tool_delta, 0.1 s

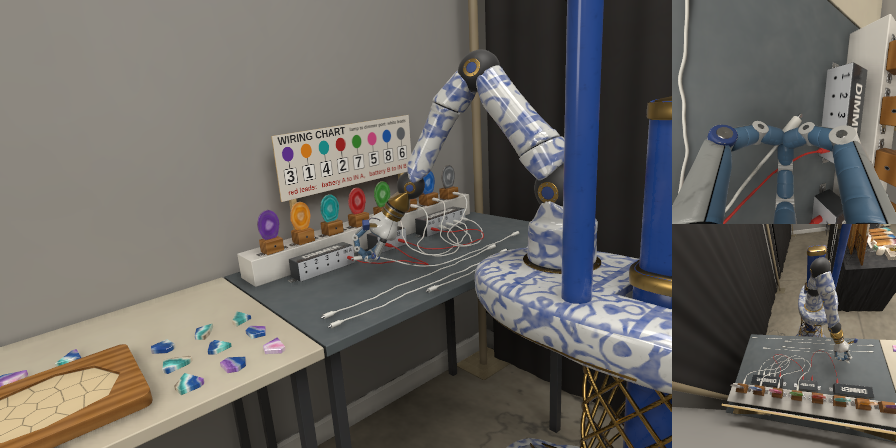R 28 450 1250, -58 80 14, -19 -30 94, 0, tips 0 -8 133, 5 4 130, -8 7 134. Base. Camera 1347, -3 26 96, 99 11 0

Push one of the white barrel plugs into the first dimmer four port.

R502526518482491523502t500514489i486491487m518487482 B500500500
